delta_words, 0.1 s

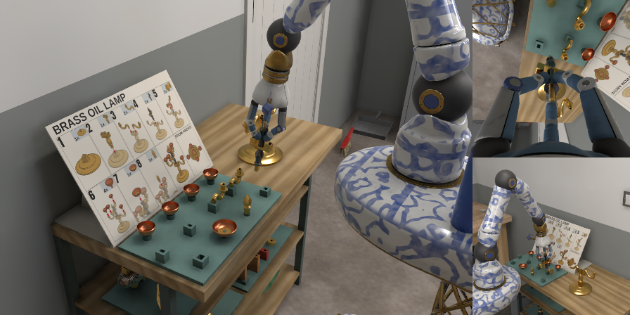R 73 532 1052, -13 99 8, -76 -15 64, 9, tips 0 -12 146, 11 6 147, -12 7 146. Base. Camera 712, 1 49 87, 100 -1 0

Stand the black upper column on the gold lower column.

R left 21 up 26 away 31 tipaway 5 tipleft 7 close 9t500513493i483490489m516490490 B500500500
